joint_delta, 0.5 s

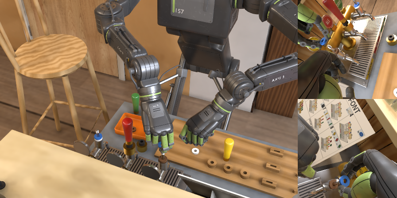R joints 88 -1 -89 50 80 -53 12, 624 109 208, 0 0 -100, 74 67 0, 19, tips 15 29 124, 23 63 125, 7 63 126, -10 41 60, -22 41 54. L joints 80 53 -90 99 80 -46 5, 526 182 153, -1 -1 -100, -74 68 0, 18, tips 17 -24 106, 17 -70 107, 6 -44 74, -10 -40 66, -21 -39 60. Torso joints 425. Base. Camera 1284 384 985, -69 -33 -65, -42 91 -2

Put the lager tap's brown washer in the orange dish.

R592602545635540399529485t500504499i500498499m500497499r500500501l500500501 L544406513428444435649501t500500501i500500500m500500500r500500500l500500499 B500500500
